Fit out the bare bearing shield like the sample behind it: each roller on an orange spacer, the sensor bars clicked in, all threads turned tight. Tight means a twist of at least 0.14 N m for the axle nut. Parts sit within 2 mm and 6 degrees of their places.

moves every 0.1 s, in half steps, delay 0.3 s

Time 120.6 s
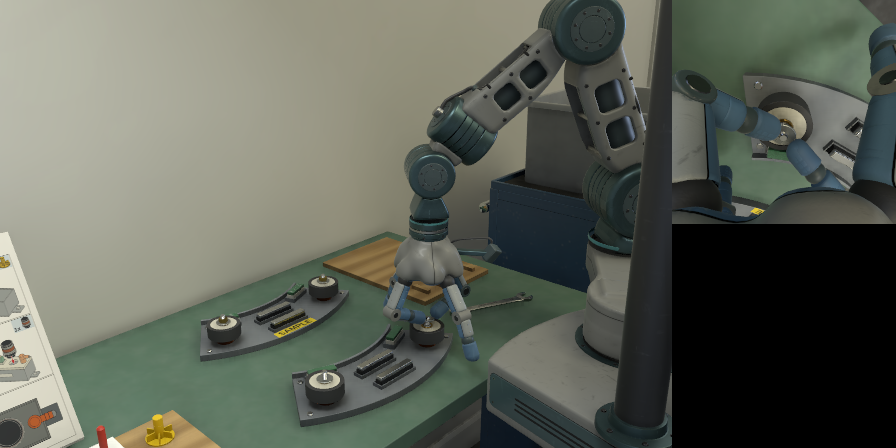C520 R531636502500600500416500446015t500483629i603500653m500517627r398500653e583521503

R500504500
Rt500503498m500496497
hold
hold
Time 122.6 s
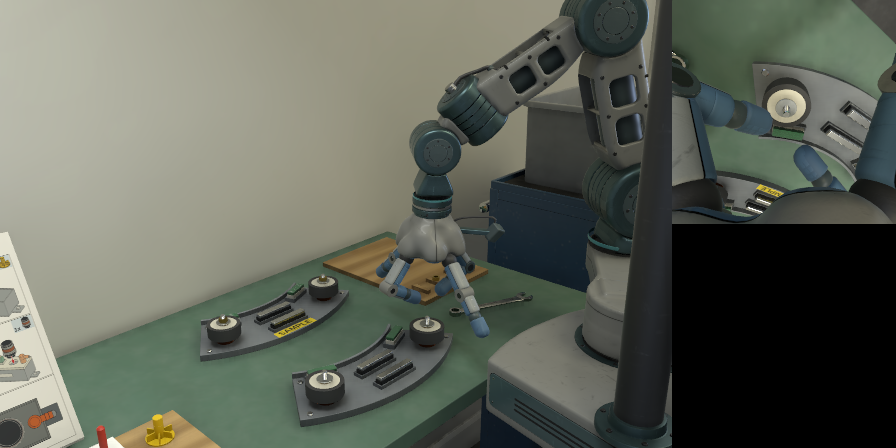C520 R532622503493600504416496446033t500474627i623500639m500526627r377500639e596517503

R516454595522492514500
R518466613517490502500
R517484623515490494500
R518502626514490492500
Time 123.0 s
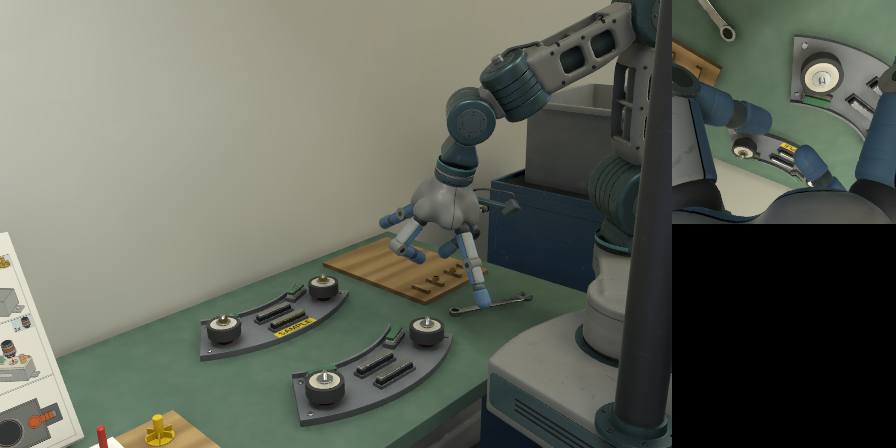C520 R534611517478596518419492442033t500474627i624500638m500526627r376500638e612516502

R517518619512492491500
R516530604507494492500
R511536584499494490500
R507538563485494482500
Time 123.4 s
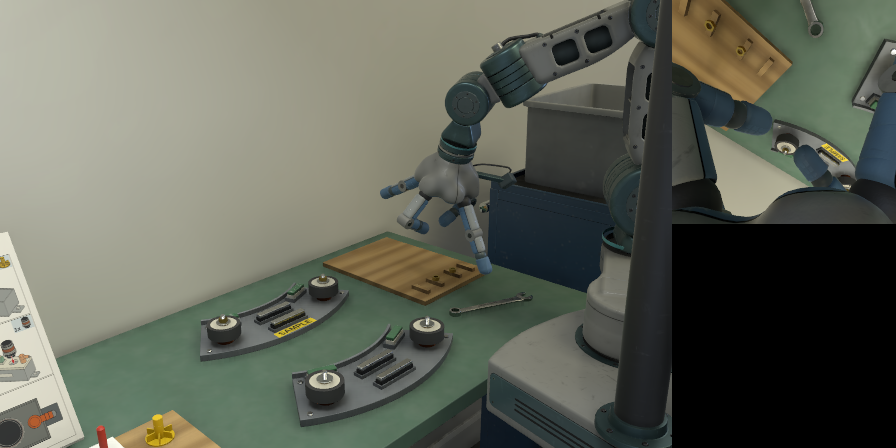C520 R538610543481595525424502435033t500474627i624500638m500526627r376500638e610516503

R502544547473496478500
R500550537465498476500
R502550526471498482500e441536566
R501544514484500491500
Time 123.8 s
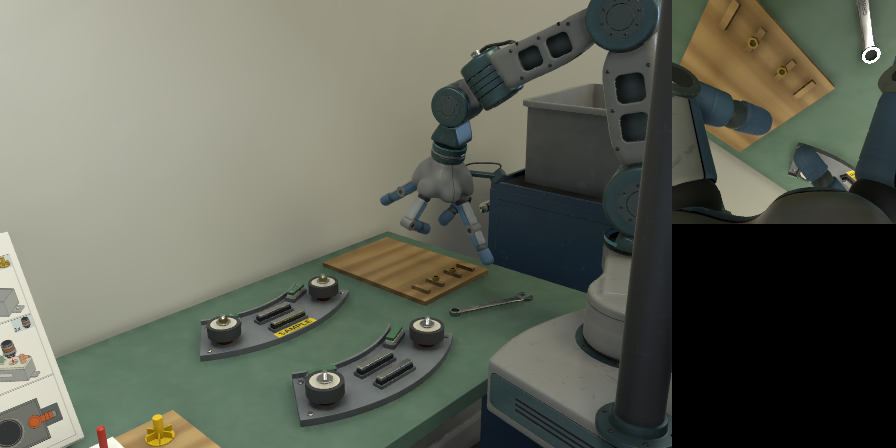C520 R540618557491599514427503432033t500474627i624500638m500526627r376500638e597519512

R503528504495500497500
R500512500
hold
hold
